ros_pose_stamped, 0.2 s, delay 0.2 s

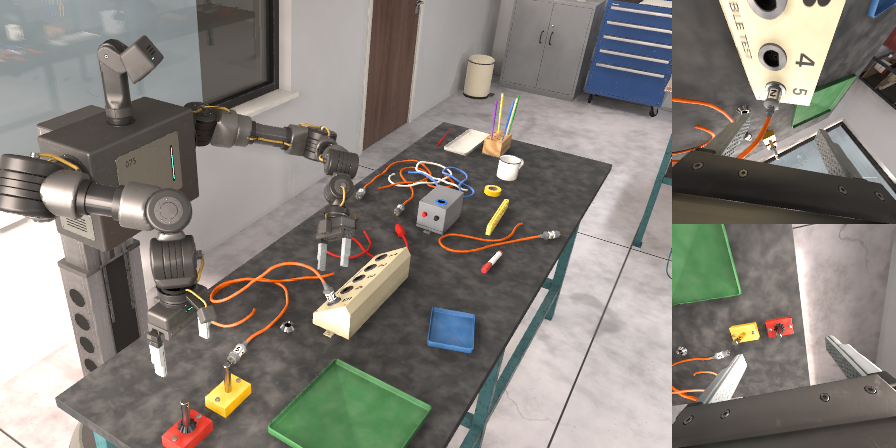R 564 -387 289, 0 0 -100, 0 -100 0, 110. L 573 182 158, 31 -65 -70, 80 -23 56, 90. Base. Camera 1205 -1029 1091, -40 76 -51, 87 48 4
right_pose: {position: {x: 0.5642, y: -0.3866, z: 0.2892}, orientation: {x: -1.000, y: 0.000, z: 0.000, w: 0.000}}
right_gripper: {position: 0.1100}
left_pose: {position: {x: 0.5726, y: 0.1816, z: 0.1583}, orientation: {x: 0.782, y: 0.488, z: -0.044, w: 0.385}}
left_gripper: {position: 0.0902}
base: {forward: 0.0000, left: 0.0000, turn_left: 0.000}

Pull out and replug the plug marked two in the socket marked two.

right_pose: {position: {x: 0.5643, y: -0.3862, z: 0.2892}, orientation: {x: -1.000, y: 0.000, z: 0.000, w: 0.000}}
left_pose: {position: {x: 0.5732, y: 0.1817, z: 0.1138}, orientation: {x: 0.782, y: 0.488, z: -0.044, w: 0.385}}
left_gripper: {position: 0.0542}
